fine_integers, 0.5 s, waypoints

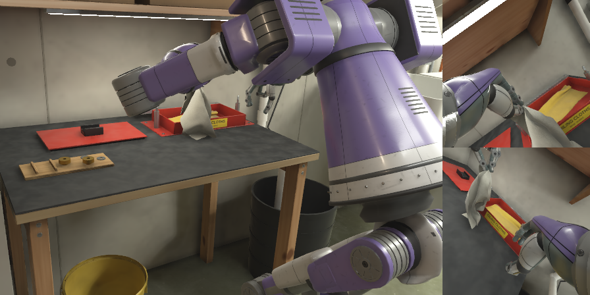R 516 -156 98, 18 8 -98, 91 37 19, 50, tips 15 14 125, 24 79 125, 6 80 125, -10 40 66. L 576 65 185, 53 -8 -85, -84 13 -53, 0, tips 15 -34 125, 22 -46 124, 8 -47 125, -10 -43 56. Base. Camera -546 722 433, 77 -54 -34, -55 -83 7
51573,-15555,9816,16921,25076,2495,5026,1526,1418,12480,2384,7925,12537,626,7963,12531,-990,4005,6586,57636,6539,18477,-17697,20575,-5993,0,1452,-3385,12508,2239,-4586,12412,758,-4684,12527,-990,-4277,5565,0,0,0

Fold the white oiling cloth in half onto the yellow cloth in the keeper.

50401,-16331,9796,16209,25140,3086,5011,1482,1378,12437,2417,7925,12532,623,7966,12527,-992,4005,6577,53913,7180,24066,-16371,20667,-7173,0,1707,-5782,11643,1996,-3738,12034,464,-3711,11936,-986,-4202,5623,4,3,0
